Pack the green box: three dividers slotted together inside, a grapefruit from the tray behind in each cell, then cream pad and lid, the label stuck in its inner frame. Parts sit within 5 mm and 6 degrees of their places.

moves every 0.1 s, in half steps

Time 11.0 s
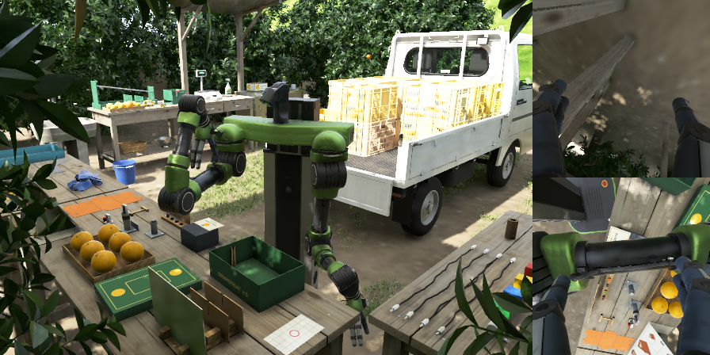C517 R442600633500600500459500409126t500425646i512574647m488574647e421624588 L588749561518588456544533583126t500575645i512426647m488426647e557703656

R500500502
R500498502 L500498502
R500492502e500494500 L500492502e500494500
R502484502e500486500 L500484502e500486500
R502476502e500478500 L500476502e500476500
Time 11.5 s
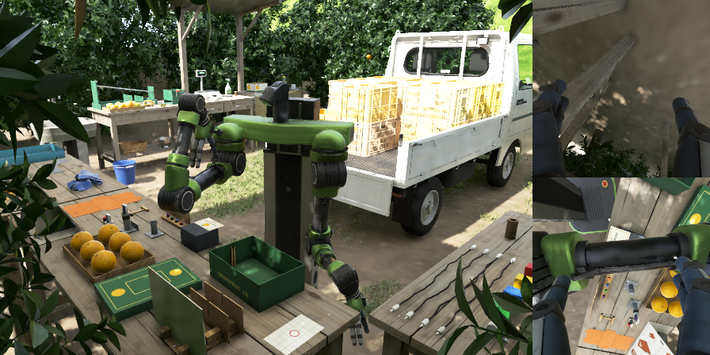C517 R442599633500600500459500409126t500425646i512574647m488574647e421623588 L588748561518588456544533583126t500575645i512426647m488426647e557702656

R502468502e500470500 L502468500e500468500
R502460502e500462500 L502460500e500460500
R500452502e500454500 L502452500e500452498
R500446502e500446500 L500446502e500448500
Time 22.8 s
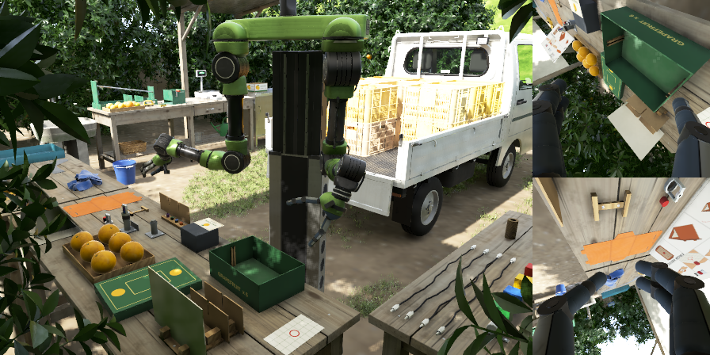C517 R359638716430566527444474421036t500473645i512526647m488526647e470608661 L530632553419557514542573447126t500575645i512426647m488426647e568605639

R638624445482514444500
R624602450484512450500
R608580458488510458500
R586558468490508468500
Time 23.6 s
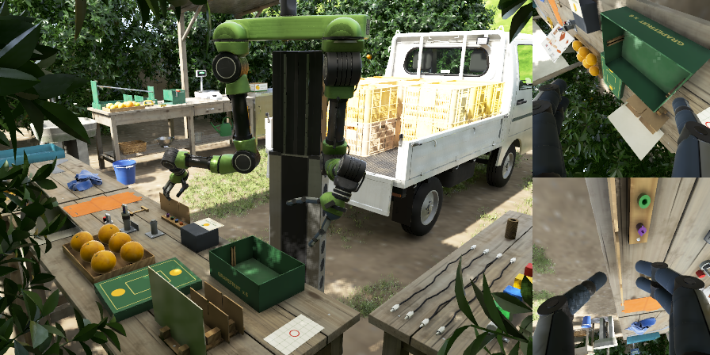C517 R390663705465591523429491430036t500473645i512526647m488526647e480607659 L530632553419557514542573447126t500575645i512426647m488426647e568605639

hold
hold
R500518502t500505500i500495500m500495500
R500536504
R500548504t500505500i500494500m500494500
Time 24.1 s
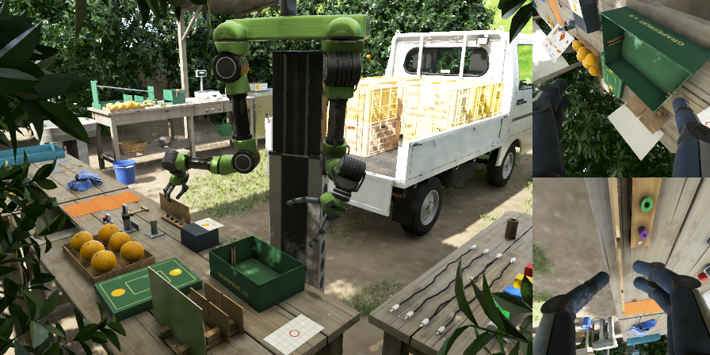C517 R390667705465591523429491430028t500477645i512522647m488522647e480607659 L530632553419557514542573447126t500575645i512426647m488426647e568605639

R498544504t500505500i500494500m500494500
R500528502t500505500i500494500m500495500
R500514502t500505500i500494500m500494500
Rt500505500i500494500m500494500
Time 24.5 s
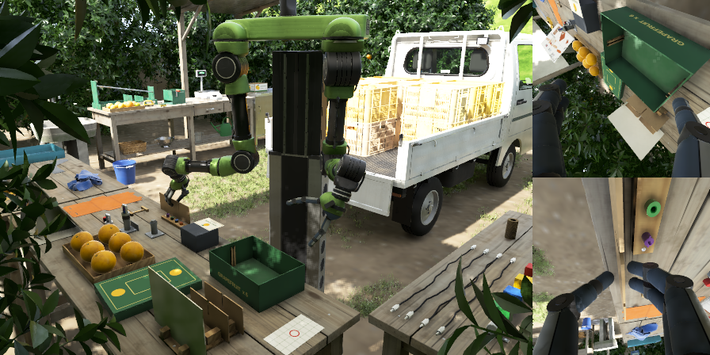C517 R390671705465591523429491430015t500483645i512515647m488515647e479607659 L530632553419557514542573447126t500575645i512426647m488426647e568605639

Rt500505500i500494500m500494500
Rt500505500i500494500m500494500
Rt500505500i500494500m500494500
Rt500505500i500494500m500494500
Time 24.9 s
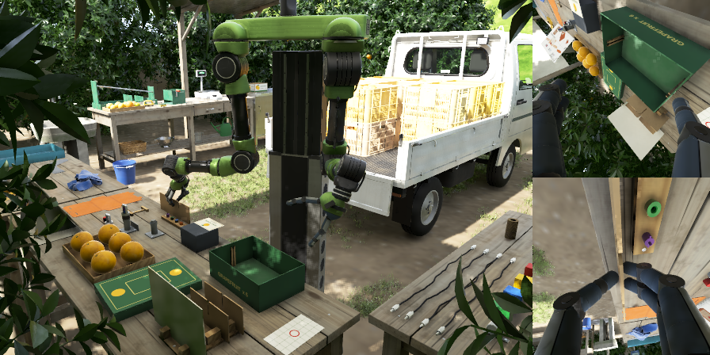C517 R390671705465591523429491430002t500489646i512508647m488508647e479607659 L530632553419557514542573447126t500575645i512426647m488426647e568605639

Rt500505500i500495500m500495500
Rt500503498i500497498m500497498
R502496500t500511494i500491495m500491495
R502476500t500518490i500485492m500486492
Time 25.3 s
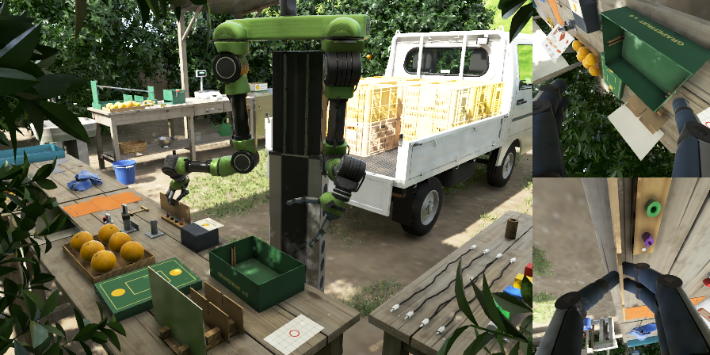C517 R390671705465591523429491430000t500491645i512506646m488506646e479607659 L530632553419557514542573447126t500575645i512426647m488426647e568605639

R500450498t500520489i500484492m500485492
R492420486498494502500t500519490
R484400468498486504500
R474390438496472506500
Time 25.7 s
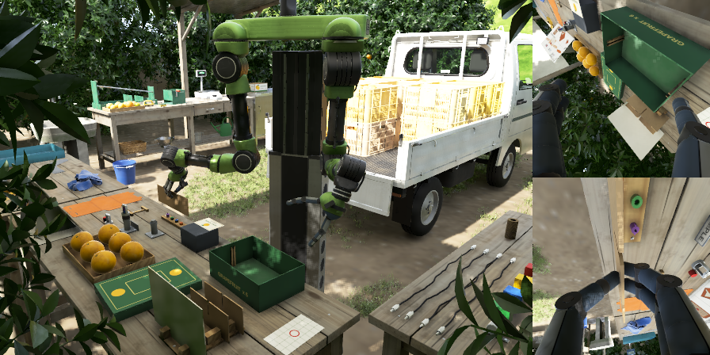C517 R388658702463591521433489427000t500492644i512506646m488506646e481607659 L530632553419557514542573447126t500575645i512426647m488426647e568605639

R466390410496460506500
R466398386494450506500
R468404374494444508500
R475412366492440508500
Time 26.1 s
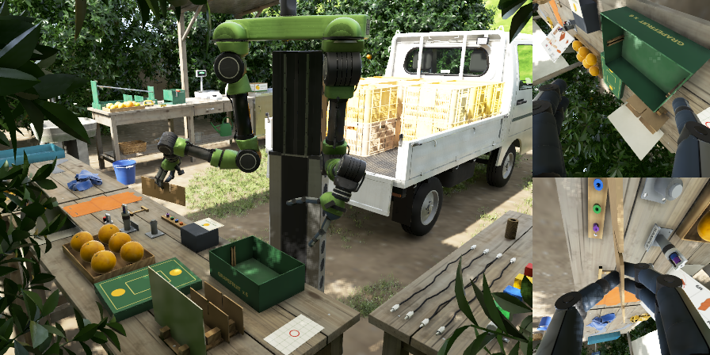C517 R382641683456589507456485412000t500492644i512506646m488506646e483606662 L530632553419557514542573447126t500575645i512426647m488426647e568605639

R483420360494436508500
R495426356494434506500
R503432352494432506500
R515436350494430506500
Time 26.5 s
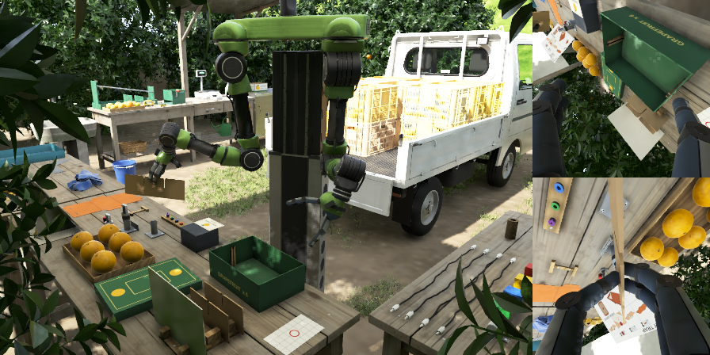C517 R381630662454588490486482403000t500492644i512506646m488506646e484606666 L530632553419557514542573447126t500575645i512426647m488426647e568605639

R523442350494430506500
R535448350496428506500
R543452350496428504500
R553458352496426504500
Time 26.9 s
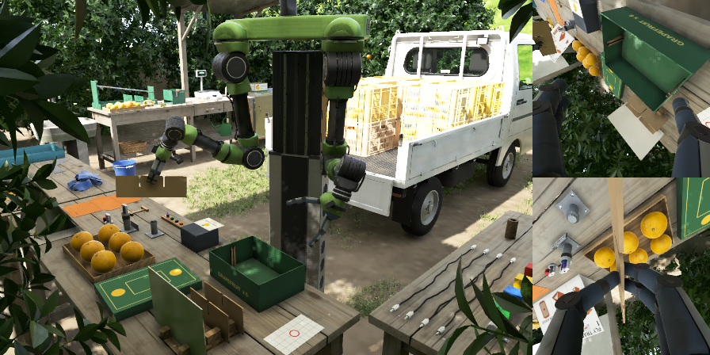C517 R386621637459586471526481405000t500492644i512506646m488506646e484606670 L530632553419557514542573447126t500575645i512426647m488426647e568605639

R561462354498424504500
R573470358498424504500
R581474362498424504500
R591482366500424504500
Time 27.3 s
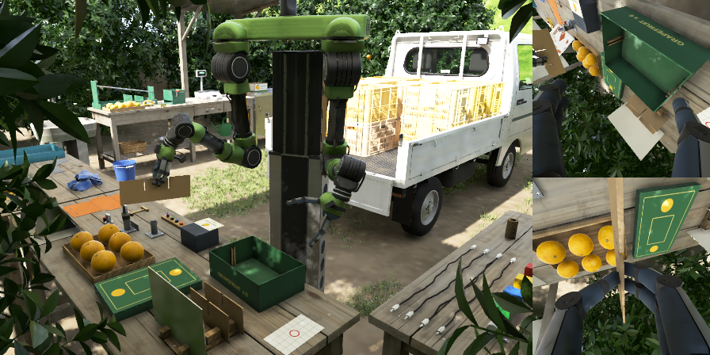C517 R399615610475586455567482428000t500492644i512506646m488506646e480606674 L530632553419557514542573447126t500575645i512426647m488426647e568605639

R599488370500424504500
R608494376502424504500
R614500382502424502500
R622506388502426502500
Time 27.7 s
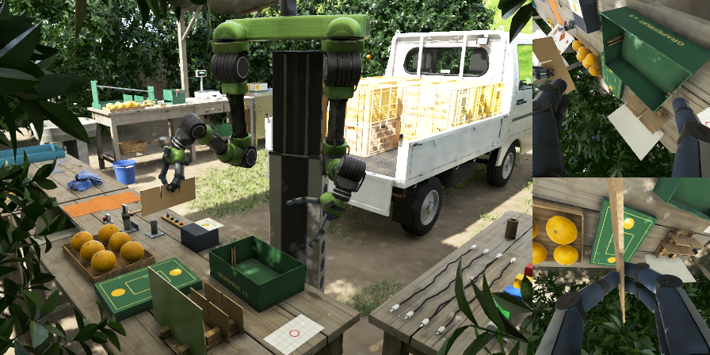C517 R418614589494586450591485462000t500492644i512506646m488506646e475607675 L530632553419557514542573447126t500575645i512426647m488426647e568605639

R628512393502426502500
R634518401502428504500
R638522409502430504500
R642528417504432504500
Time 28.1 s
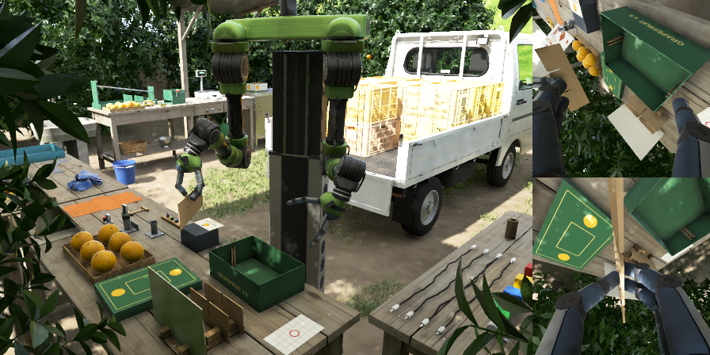C517 R440617573512587453599487501000t500492644i512506646m488506646e470607673 L530632553419557514542573447126t500575645i512426647m488426647e568605639

R644534425504432504500
R648540435504434504500
R650548443504436504500
R650556453504438504500
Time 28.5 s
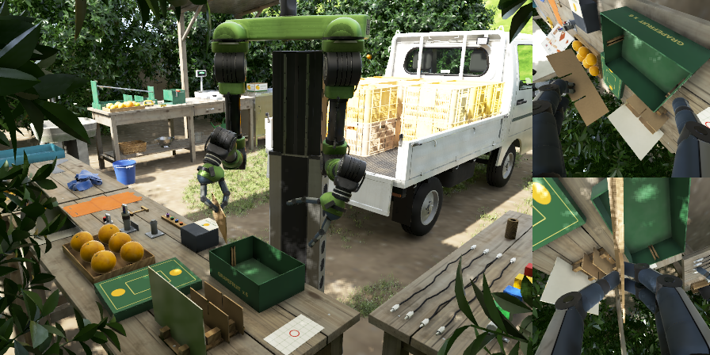C517 R461622563523589461594490533000t500492644i512506646m488506646e467608669 L530632553419557514542573447126t500575645i512426647m488426647e568605639

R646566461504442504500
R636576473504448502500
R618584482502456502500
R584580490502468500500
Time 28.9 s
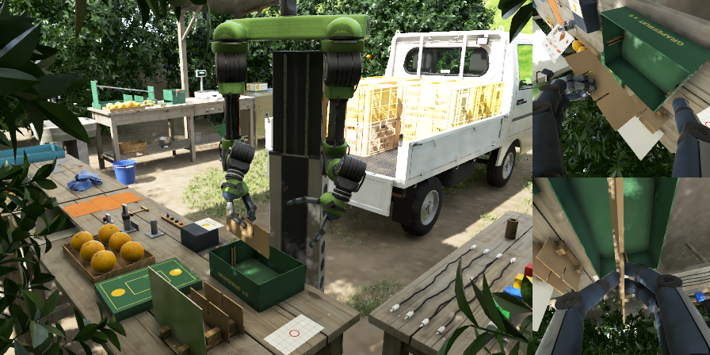C517 R486636558532591473578491562000t500492644i512506646m488506646e466608665 L530632553419557514542573447126t500575645i512426647m488426647e568605639

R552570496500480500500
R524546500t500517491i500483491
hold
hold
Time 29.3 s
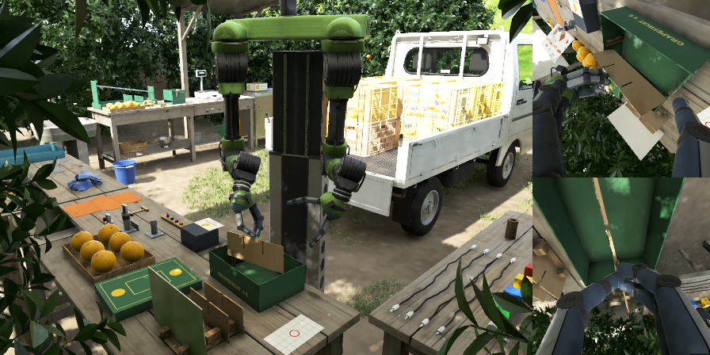C517 R491643558533591475574491566000t500495643i512504645m488503645e466608666 L530632553419557514542573447126t500575645i512426647m488426647e568605639

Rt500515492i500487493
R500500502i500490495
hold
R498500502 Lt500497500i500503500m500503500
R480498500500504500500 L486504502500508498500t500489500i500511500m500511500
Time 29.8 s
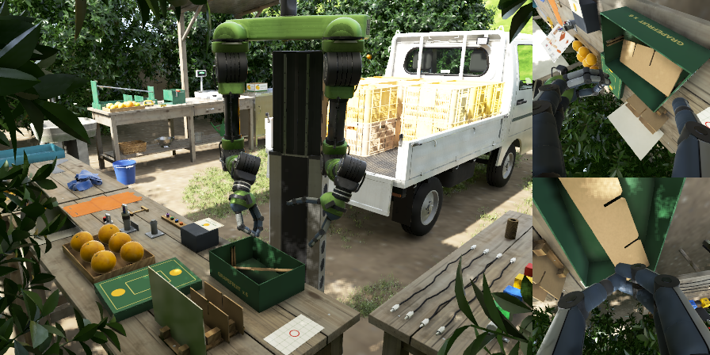C517 R491643558534591475574491566000t500497642i512501644m488502644e466608666 L530632553419557514542573447126t500574646i512427647m488427647e568605639

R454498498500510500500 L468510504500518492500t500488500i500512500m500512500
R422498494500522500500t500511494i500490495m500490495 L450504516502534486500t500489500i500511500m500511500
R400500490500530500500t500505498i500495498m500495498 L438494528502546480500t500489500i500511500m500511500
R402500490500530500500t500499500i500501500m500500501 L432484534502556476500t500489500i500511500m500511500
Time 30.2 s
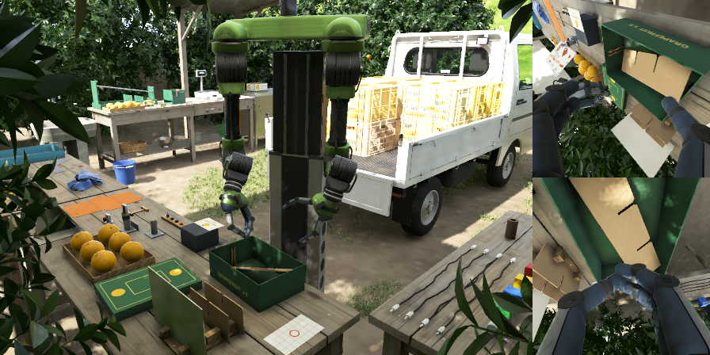C517 R480643556531591472580490559000t500497642i512502645m488502644e467608666 L524633555426562527538571441101t500560646i512442647m488442647e570606633

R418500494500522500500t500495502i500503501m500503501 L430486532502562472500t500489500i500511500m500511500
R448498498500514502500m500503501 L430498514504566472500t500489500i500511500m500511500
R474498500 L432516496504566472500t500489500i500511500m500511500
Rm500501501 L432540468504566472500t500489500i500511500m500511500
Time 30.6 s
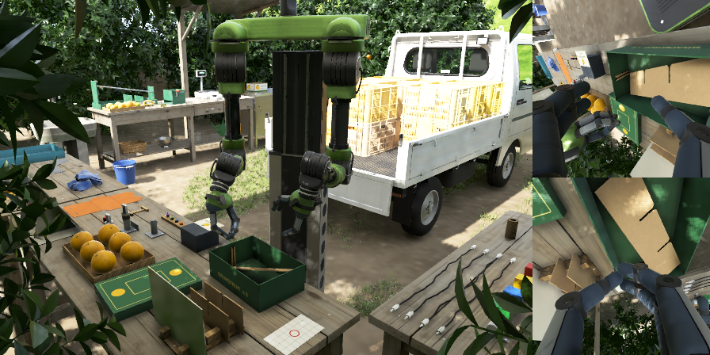C517 R470643555529591469586490550000t500493643i512504645m488505645e467608666 L514632559448570548527568432076t500547646i512454647m488454647e568608618

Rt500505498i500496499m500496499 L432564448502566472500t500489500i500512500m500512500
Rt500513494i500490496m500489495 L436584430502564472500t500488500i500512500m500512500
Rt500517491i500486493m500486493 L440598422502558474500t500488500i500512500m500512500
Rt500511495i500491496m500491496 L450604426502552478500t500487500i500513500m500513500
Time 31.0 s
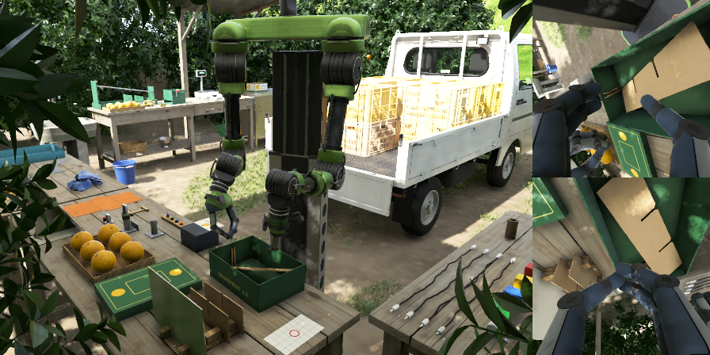C517 R469643555528591469586491550000t500497642i512502645m488502645e467608666 L502645549485575565509566426045t500531646i512469647m488469647e555605598

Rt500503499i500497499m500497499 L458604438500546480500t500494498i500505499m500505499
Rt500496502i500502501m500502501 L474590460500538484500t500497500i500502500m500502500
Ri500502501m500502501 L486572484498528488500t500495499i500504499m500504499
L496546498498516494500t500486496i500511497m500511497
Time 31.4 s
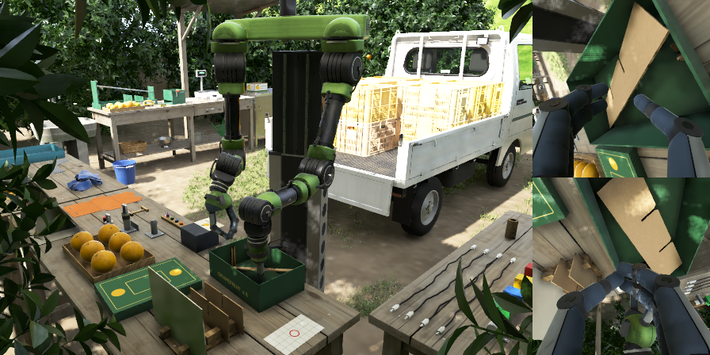C517 R469643555528591469586491550000t500494643i512503646m488503646e467608666 L497661540509574567498567426031t500524645i512476647m488476647e544599585

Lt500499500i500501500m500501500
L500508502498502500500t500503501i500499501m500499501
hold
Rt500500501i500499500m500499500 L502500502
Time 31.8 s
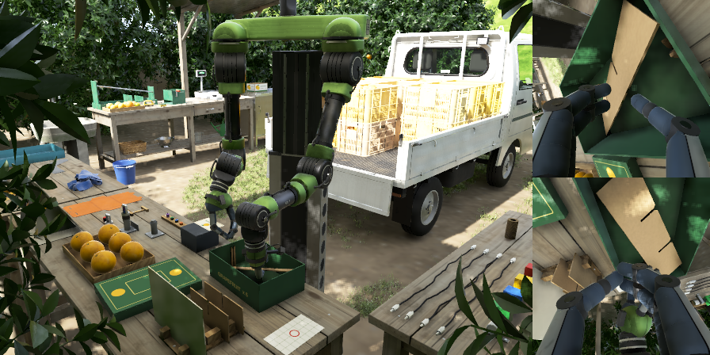C517 R469643555528591469586491550000t500494644i512504646m488504646e467608666 L497664540512574566496567426025t500521645i512479646m488479646e543599585

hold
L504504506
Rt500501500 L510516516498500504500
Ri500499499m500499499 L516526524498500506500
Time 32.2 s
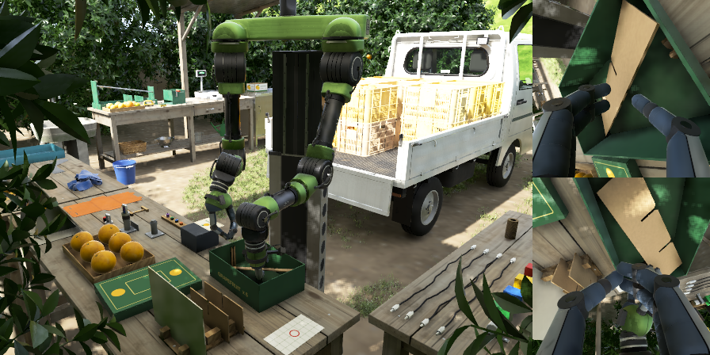C517 R469643555528591469586491550000t500494645i512503646m488504646e467608666 L497665541512575566496566425026t500522645i512479647m488479647e544599586

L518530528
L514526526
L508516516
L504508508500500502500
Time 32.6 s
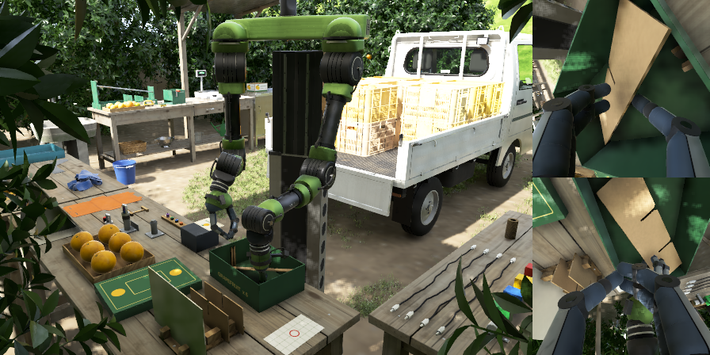C517 R469643555528591469586491550000t500494644i512503646m488504646e467608666 L500669545510575565494566425026t500522645i512479647m488479647e547601590

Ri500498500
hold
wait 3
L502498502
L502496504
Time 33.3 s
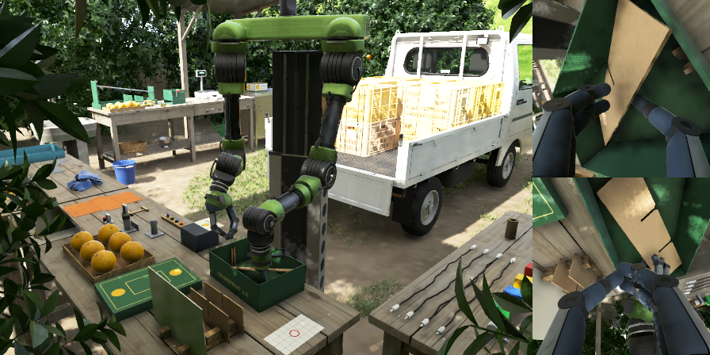C517 R469643555528591469586491550000t500494644i512503646m488504646e467608666 L500669545509575565494566425026t500522645i512479647m488479647e547601590

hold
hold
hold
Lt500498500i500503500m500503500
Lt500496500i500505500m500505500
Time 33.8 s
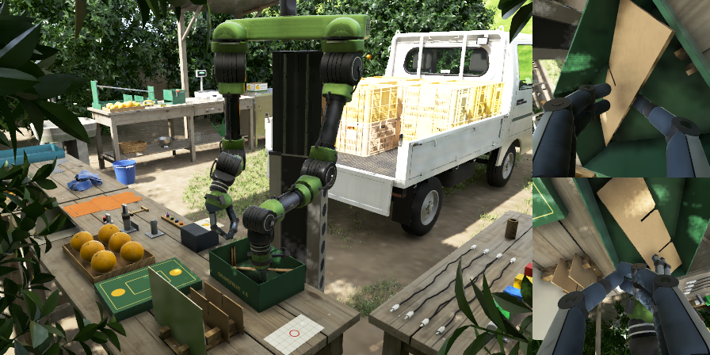C517 R469643555528591469586491550000t500494644i512503646m488504646e467608666 L500669545509575565494566425025t500522645i512479647m488479647e547601590

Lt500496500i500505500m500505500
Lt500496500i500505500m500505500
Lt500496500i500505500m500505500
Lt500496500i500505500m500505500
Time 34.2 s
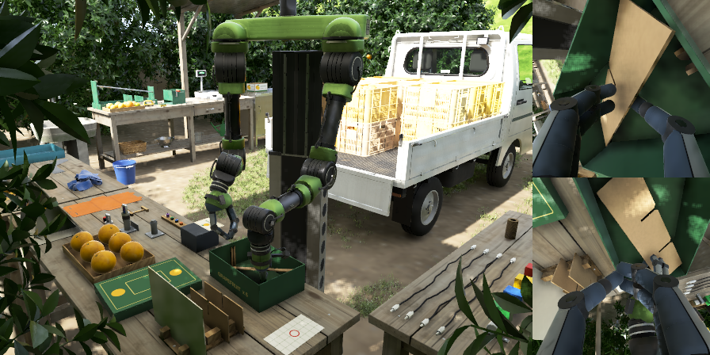C517 R469643555528591469586491550000t500494644i512503646m488504646e467608666 L500669545509575565494566425013t500516645i512486647m488486647e547601590

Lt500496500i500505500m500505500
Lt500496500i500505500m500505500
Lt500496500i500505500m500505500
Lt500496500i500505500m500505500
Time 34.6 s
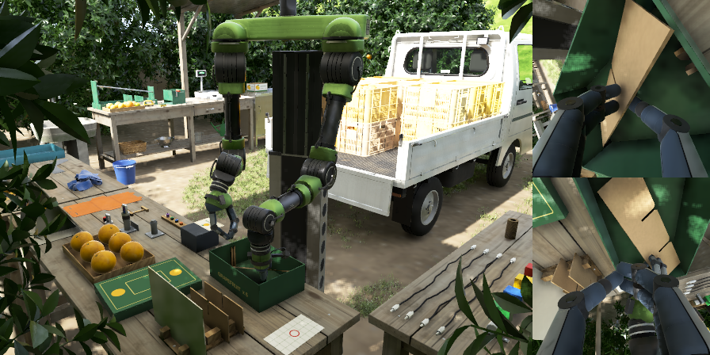C517 R469643555528591469586491550000t500494644i512503646m488504646e467608666 L500669545509575565494566425003t500512645i512492647m488491647e547601590

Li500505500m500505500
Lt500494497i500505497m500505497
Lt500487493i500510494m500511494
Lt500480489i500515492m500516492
